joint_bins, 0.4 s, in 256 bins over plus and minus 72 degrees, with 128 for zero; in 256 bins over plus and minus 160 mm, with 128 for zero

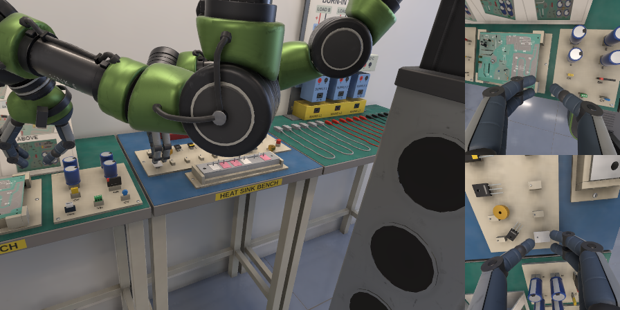R joints -52 24 59 -36 -61 -116, 473 193 39, 0 0 -100, -100 0 0, 24, tips 0 -21 145, 12 20 146, -12 20 146. L joints 47 -8 113 32 -111 47, 376 443 120, 31 23 -92, 4 -97 -23, 22, tips 0 20 146, 12 -19 147, -12 -19 147. Torso joints 732. Base. Camera -227 386 392, 77 -46 -43, -48 -87 7

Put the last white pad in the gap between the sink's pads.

128 128 127 128 129 129 48 128 128 128 128 128 128 128 128 128 128 128 128 128 128 128 45 128 128 128 128 128 128 128 128 128 128 128 128 128
